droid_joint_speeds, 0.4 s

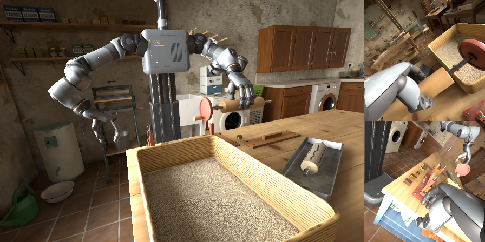R joints 12 67 -22 92 104 -75 -85, 465 -373 934, 1 0 -100, -1 100 0, 33, tips 17 22 123, 26 72 124, 6 72 125, -15 72 121. L joints 35 52 -51 113 27 -71 66, 589 145 1024, 0 -5 -100, -100 -2 0, 40, tips 16 -18 124, 26 -75 125, 6 -76 125, -15 -76 121. Torso joints 797. Base. Camera 1149 -296 1163, -91 31 -28, 34 94 -6

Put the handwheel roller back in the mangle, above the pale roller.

[0.00, 0.01, 0.00, 0.01, 0.00, 0.00, 0.01, 0.65, 0.000, 0.000, 0.000, 0.000, 0.000, 0.000, 0.000, 0.000, 0.000, 0.000, 0.000, 0.000, 0.22, -0.42, -0.25, 0.15, -0.23, -0.53, 0.31, 0.73, 0.000, 0.000, 0.000, 0.000, 0.000, 0.000, 0.000, 0.000, 0.000, 0.000, 0.000, 0.000, -0.002, 0.000, 0.000, 0.000]
